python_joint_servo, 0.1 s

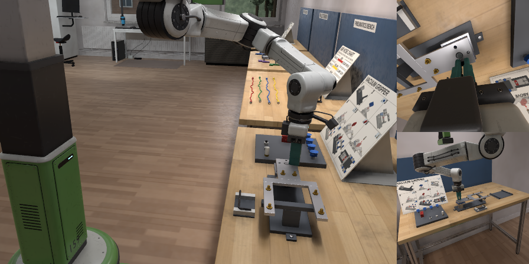R joints -61 84 114 109 -76 -70 139, 707 48 91, 0 0 -100, 18 98 0, 8. Torso joints 539. Base. Camera 583 -906 528, -16 92 -36, 98 18 2
arm.servo_j([-1.063, 1.469, 1.983, 1.897, -1.331, -1.221, 2.427])
arm.gripper.move(0.008)
torso.move(0.539)
base.move(0.000, 0.000, 0.000)

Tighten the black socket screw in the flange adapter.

arm.servo_j([-1.057, 1.481, 1.995, 1.895, -1.338, -1.205, 2.634])
arm.gripper.move(0.023)
